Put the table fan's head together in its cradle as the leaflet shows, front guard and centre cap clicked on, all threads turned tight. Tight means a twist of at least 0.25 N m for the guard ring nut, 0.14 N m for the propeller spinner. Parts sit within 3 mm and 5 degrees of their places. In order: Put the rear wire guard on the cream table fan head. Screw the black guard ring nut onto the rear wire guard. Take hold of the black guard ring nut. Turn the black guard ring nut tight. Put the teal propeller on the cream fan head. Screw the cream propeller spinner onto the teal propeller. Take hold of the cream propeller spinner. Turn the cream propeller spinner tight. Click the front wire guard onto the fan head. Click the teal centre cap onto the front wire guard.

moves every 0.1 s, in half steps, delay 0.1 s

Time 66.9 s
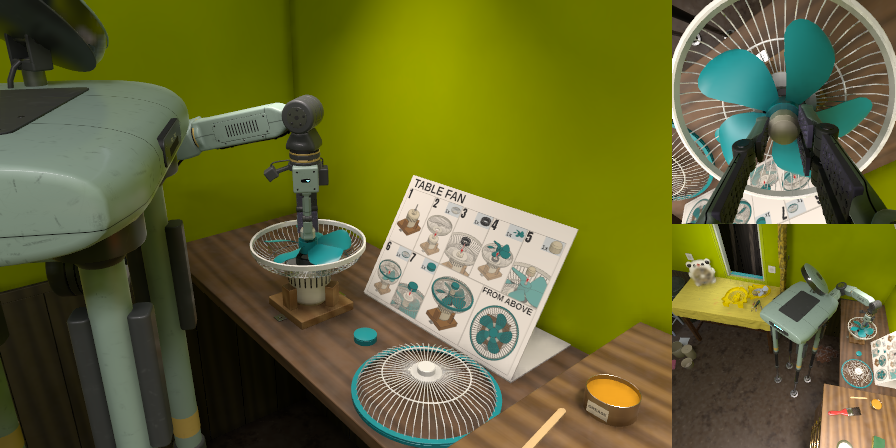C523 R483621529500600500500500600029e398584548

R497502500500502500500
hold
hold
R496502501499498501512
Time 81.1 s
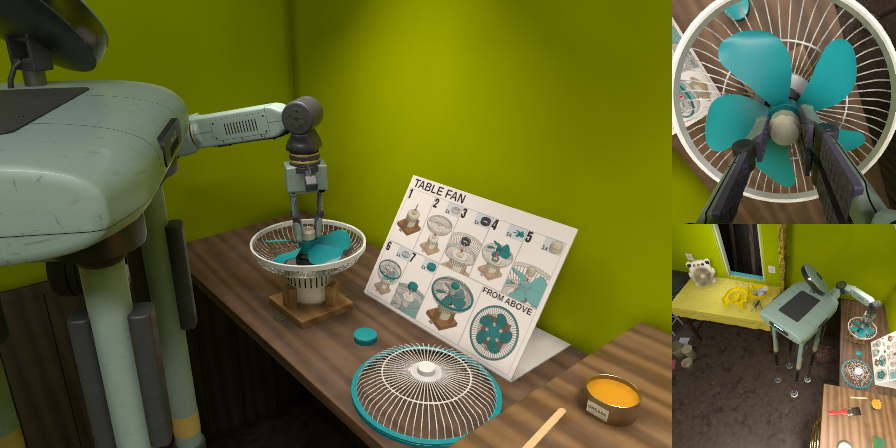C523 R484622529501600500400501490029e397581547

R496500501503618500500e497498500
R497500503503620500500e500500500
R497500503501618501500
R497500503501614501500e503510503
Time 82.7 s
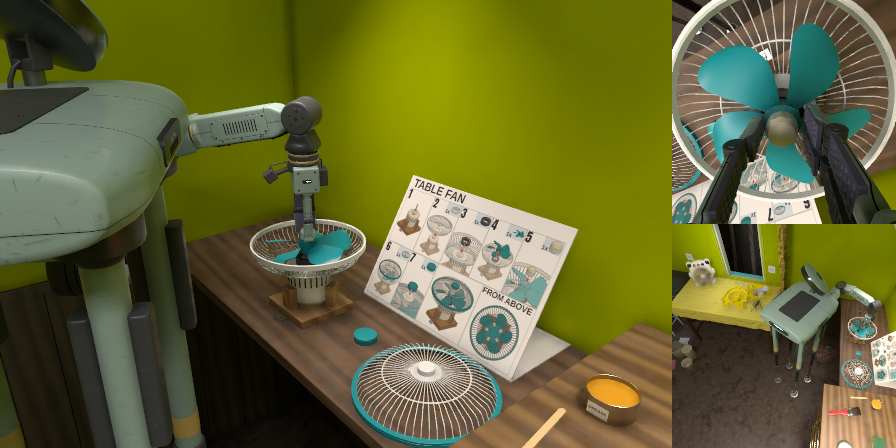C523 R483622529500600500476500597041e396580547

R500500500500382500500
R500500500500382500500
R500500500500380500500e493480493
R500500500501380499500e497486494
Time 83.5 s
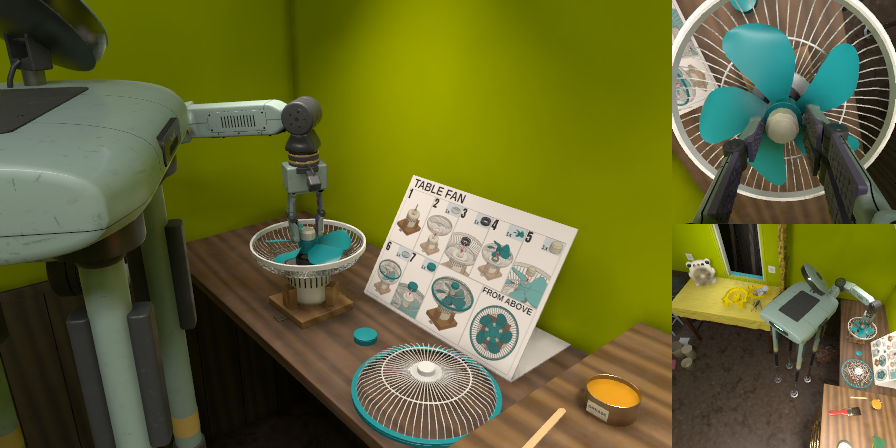C523 R483622529500600500409500459041e394572544

R500500500500382500500e500500500
R500500500500380500500e499496499
R500500500501382499500e500500500
R500500500501380499500e500506503
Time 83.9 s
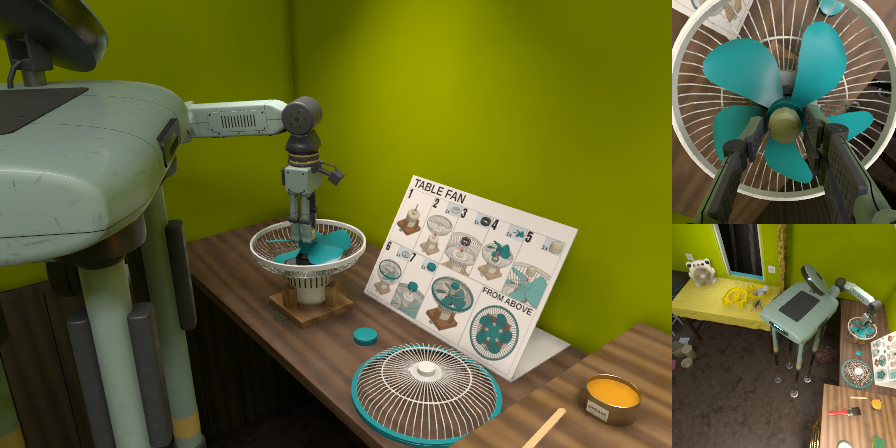C523 R483622529500600500473500404041e394571543

R500500500499380499500e501502501
R500500500499380499500e500500500
R500500500500380500500e500494497
R500500500500382500500e501498499
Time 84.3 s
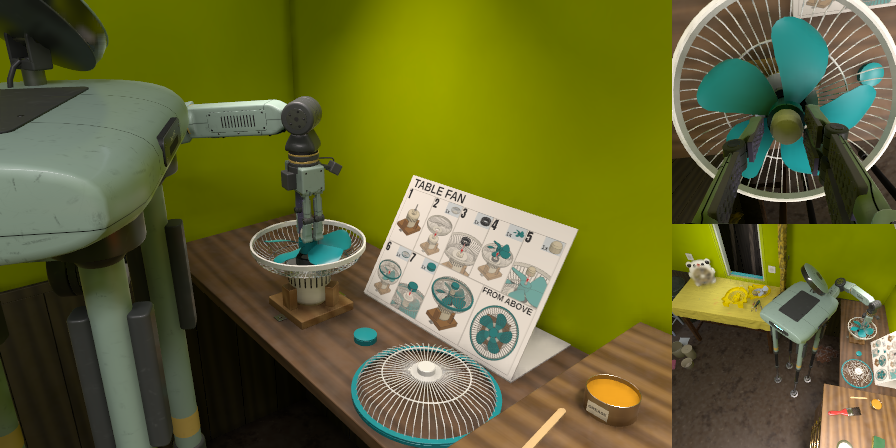C523 R483622529500600501558500418041e394572544

R500500500500380500500e501496499
R500500500500382500500e503508503
R500500500500380500500e500498500
R500500500501382499500e500500500
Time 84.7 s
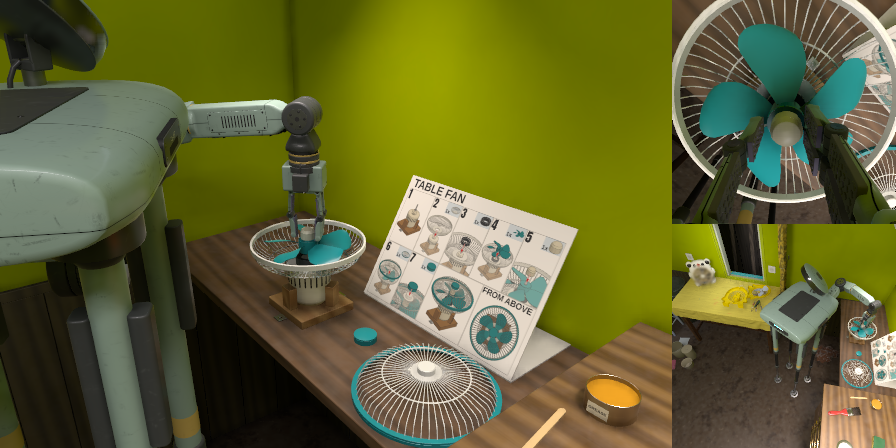C523 R483622529500600500600500494041e394572544

R500500500501380499500e497494497
R501500499499382499500e496484493
R500500500499404499500e499496499
R500500500500428500500e501504501
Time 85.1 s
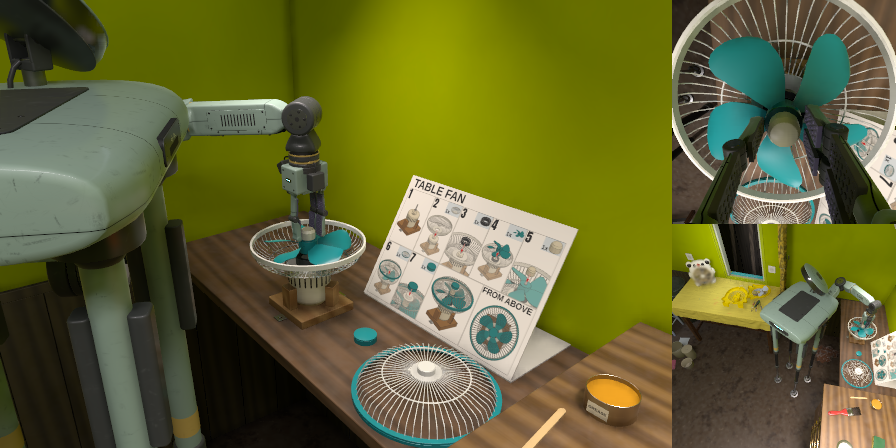C523 R483622529500600501570499571041e394570543

R500502500500458500500
R500500500500486500500
hold
hold
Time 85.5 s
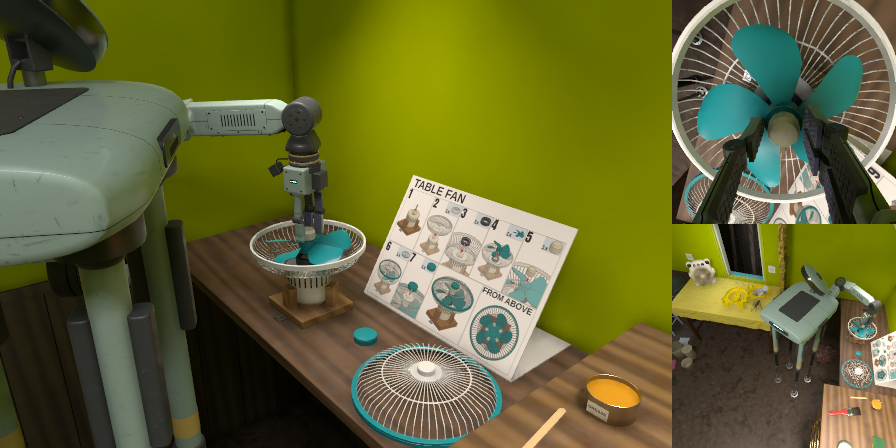C523 R483622529500600501550499587041e394570543

R500500500500502500460
R500498500499502501500
hold
R500500500500504500500
R501502499500522500500
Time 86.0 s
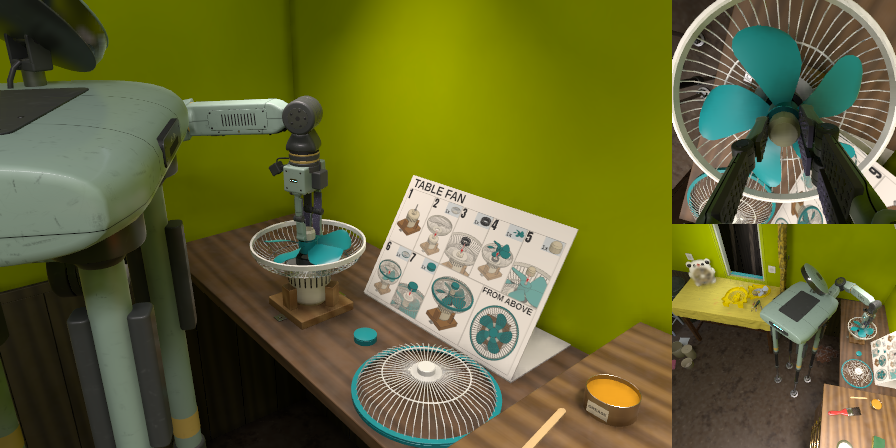C523 R483622529500600500551500586030e394570543

R501502499500546500500
R501502499500578500500
R500502500500606500500e508544517
R499502499499620499500
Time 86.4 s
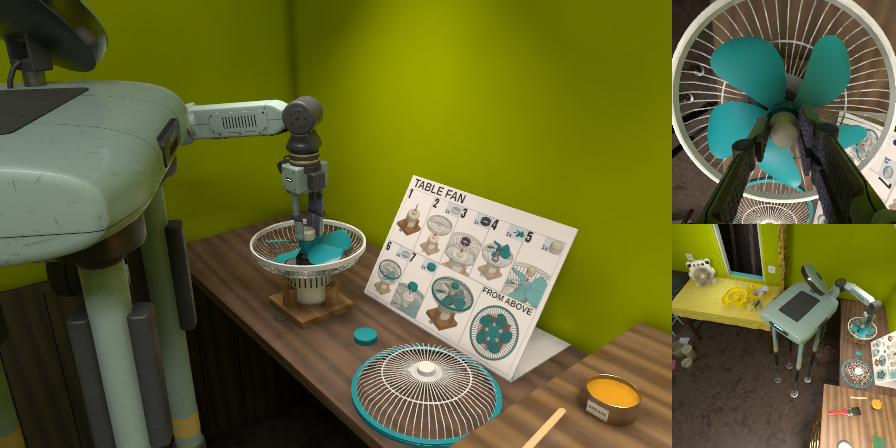C523 R483622529500600500582500557029e395573544

R499502499499620501500
R499502499499622501500e501512504
R497502497499620501500
R497502497500624500500e497498500
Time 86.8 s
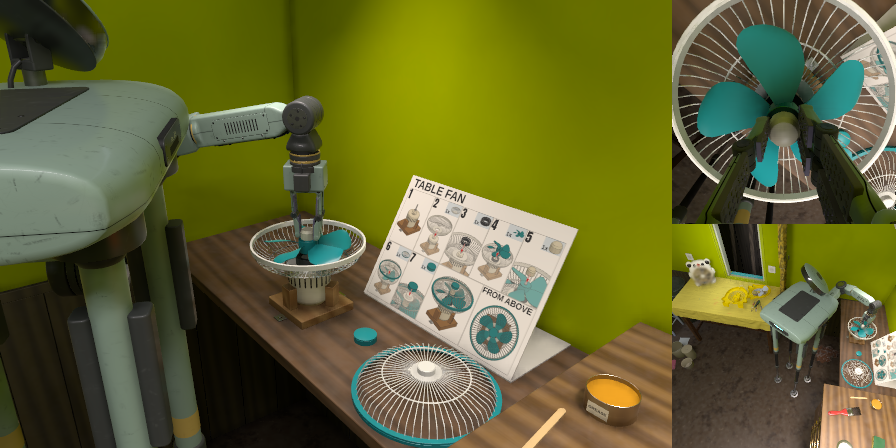C523 R484622529500600500597500474029e397580547

R496502498499624501500
R496502498499622501500e497492497
R494502500499622501500
R494502500501622501500e497500500
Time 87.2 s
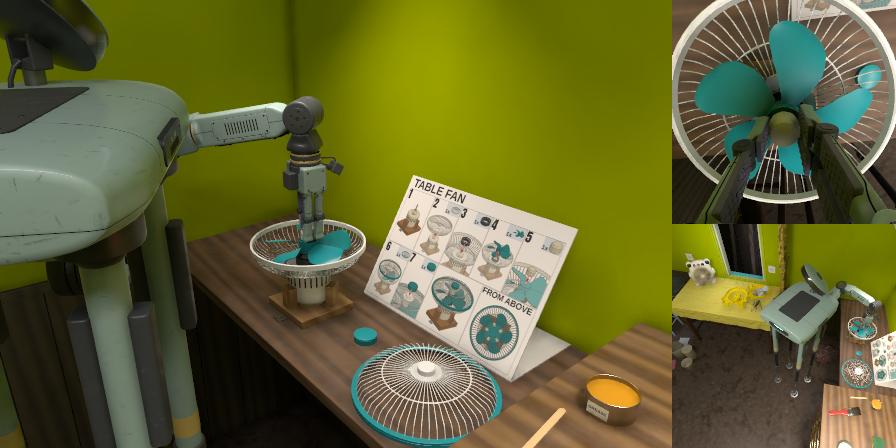C523 R484622529501600500539500408029e397580547

R494502500501620501500e500500500
R493502501500622503500e496492498
R494502503501620501500e497498500
R494502503501622501500e497500500
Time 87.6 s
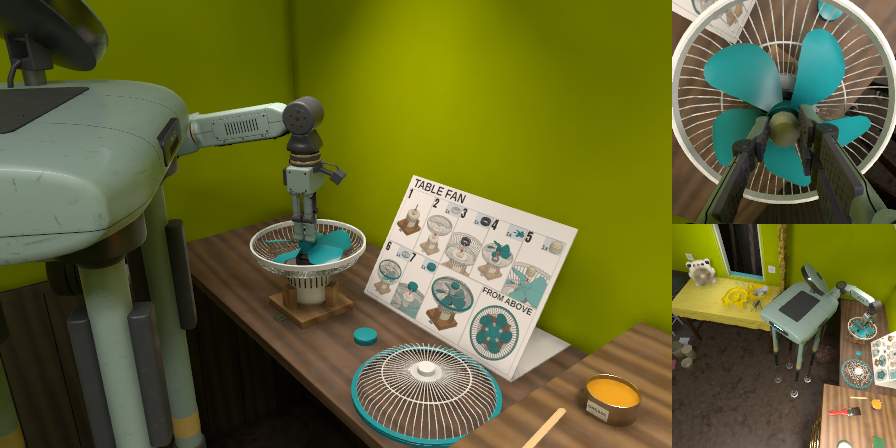C523 R484622529501600500453500412029e397580547

R493502504501620501500e497500500
R494502505501622501500e497500500
R494502505501622501500e496496498
R497502506500620500500e499504501
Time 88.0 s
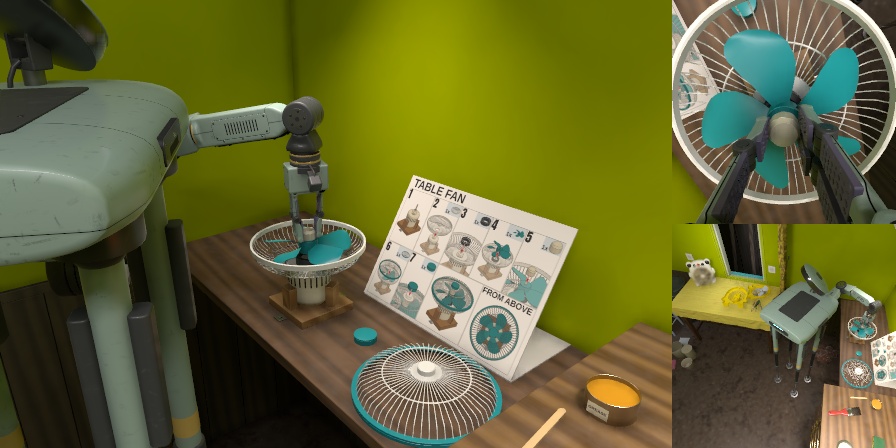C523 R484622528500600499402500480029e397580547

R497502506500622500500e497498500
R497502506501618499500
R498502507501618499500e497500500
R500502506500622500500e497500500
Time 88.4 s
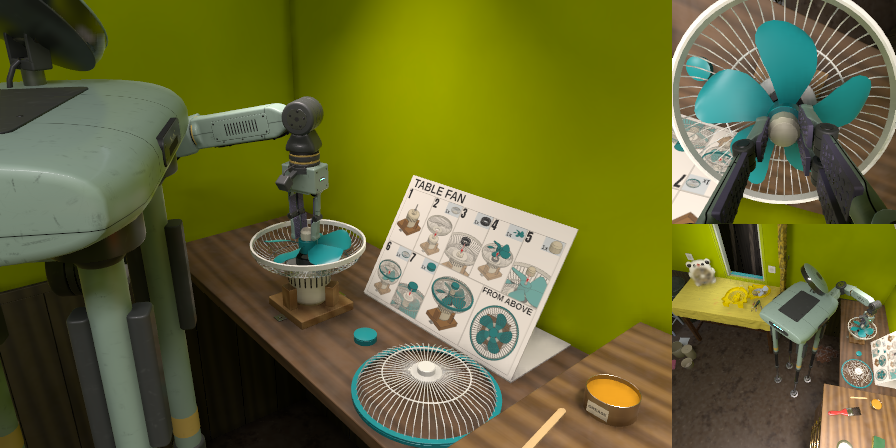C523 R483622528500600500423500564029e397581547

R500502506501618499500
R501502504500600500500
R500502503500576500500
R501502501499544499500
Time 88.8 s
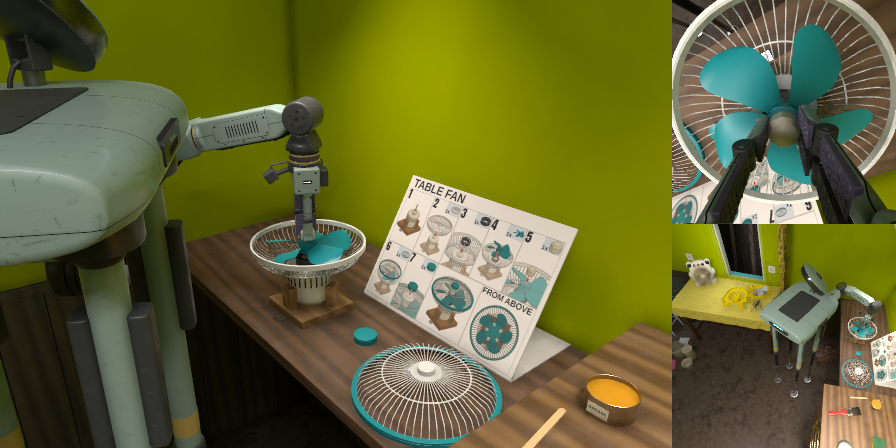C523 R483622529499600500490500599029e398583548

hold
R501502501
hold
R501502501500500500512
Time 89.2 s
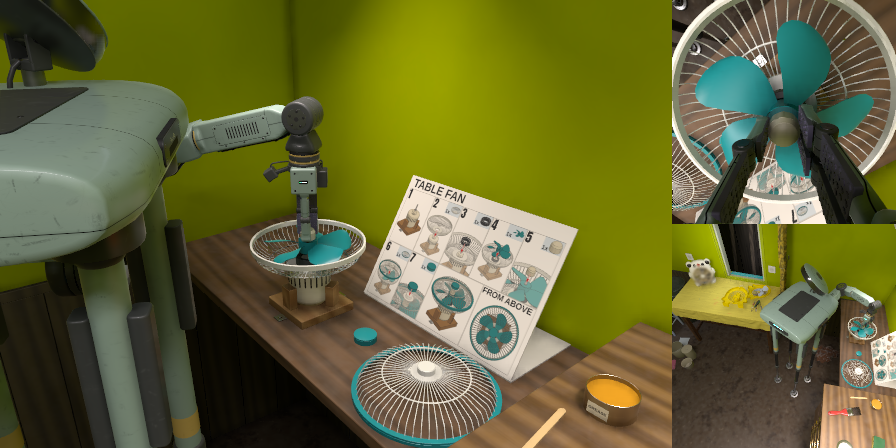C523 R483622529499600500502500600029e398585548

hold
R501502501499496499500
R503500500500478497500
R500500500499454499500
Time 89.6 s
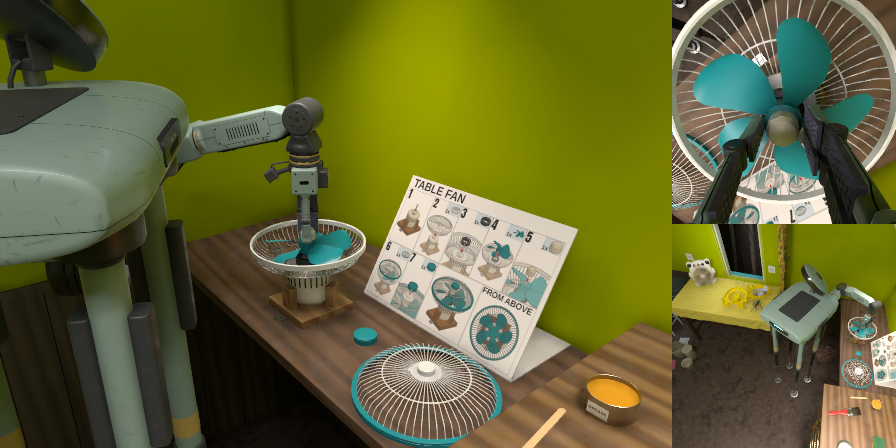C523 R483622529500600500500500600041e398585548

R500500500500422500500
R500500500500396500500
R500500500500384500500
R500500500500380500500
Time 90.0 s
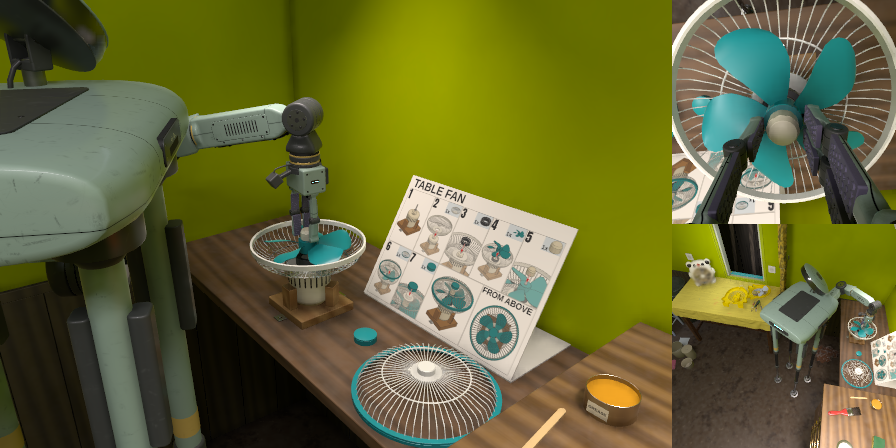C523 R483622529500600500441500581041e397581547

R500498500499378499500
R500498500499378499500
R500500500500382500500e495484494
R500500500500382500500e499496499
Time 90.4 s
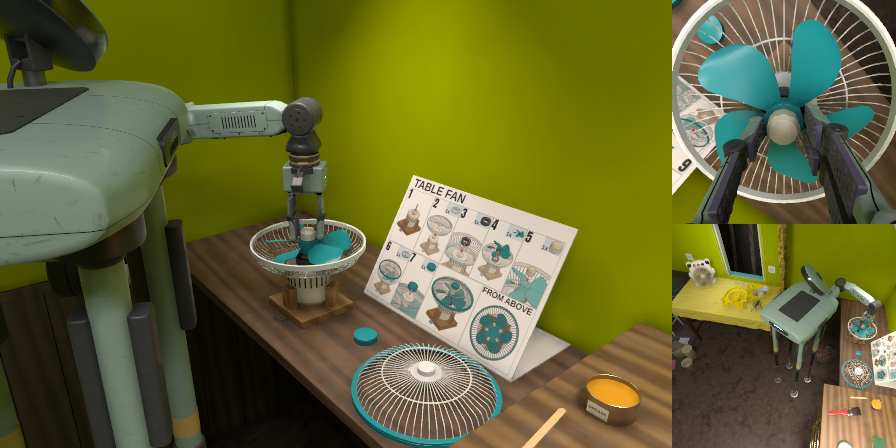C523 R483622529500600500400500505041e394572544

R500500500499378499500e501504501
R500500500500380500500e499496499
R500500500500380500500e500500500
R500500500500380500500e501504501
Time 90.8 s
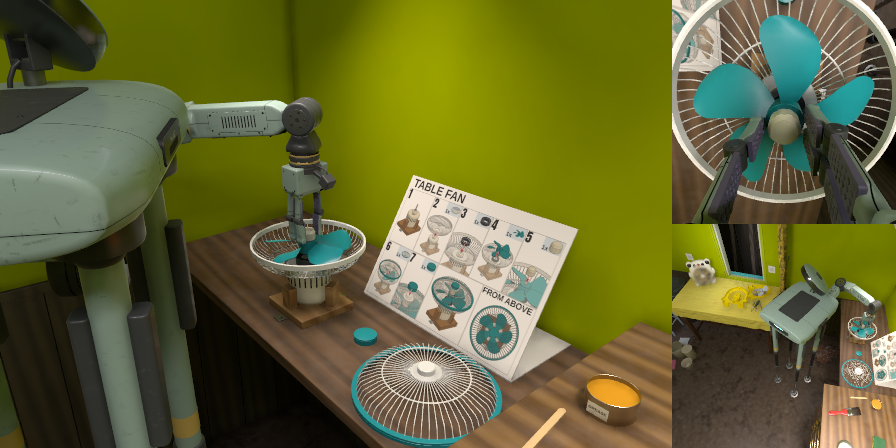C523 R483622529500600500433500425041e394572544

R500500500499382499500e500502500
R500500500500380500500e501502501
R500500500500380500500e500498500
R501500499500382500500e500500500
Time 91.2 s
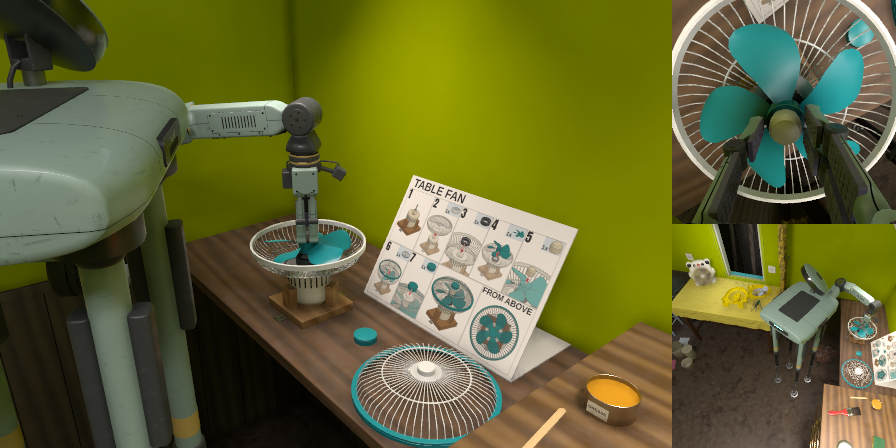C523 R483622529500600500515500401041e394572544

R500500500500380500500e499496499
R500500500500380500500e500506503
R500500500500382500500e499498499
R500500500499382499500e500502500
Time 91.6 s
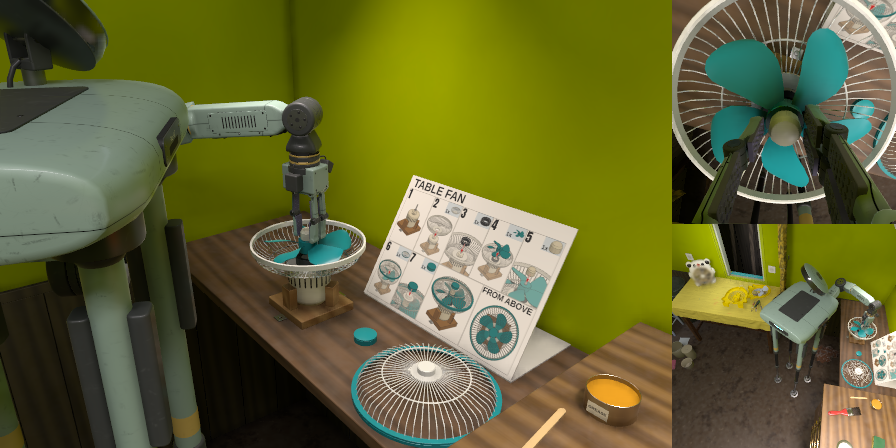C523 R483622529500600500586500449041e395572544

R500500500500380500500e497492497
R500500500500380500500e501502501
R500500500500380500500e499496499
R500500500499386499500e497494497
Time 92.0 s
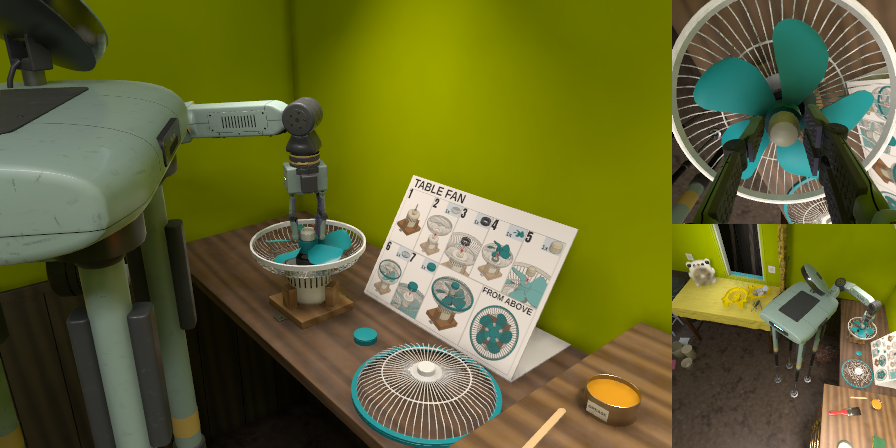C523 R483622529500600500594499535041e395571544

R500500500500404500500e500500500
R500500500499424501500
R500500500499458501500
R500500500500486500500
